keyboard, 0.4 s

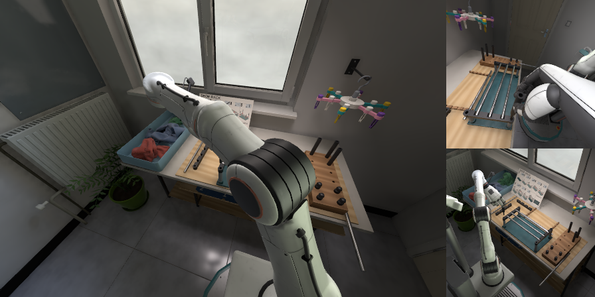R -13 406 488, 20 93 32, 87 -2 -49, 12, tips 21 50 176, 34 83 178, 8 83 177, -14 61 80, -31 59 72. Base. Camera 730, 0 68 73, 100 0 0

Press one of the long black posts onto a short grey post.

> a2 f24 x12
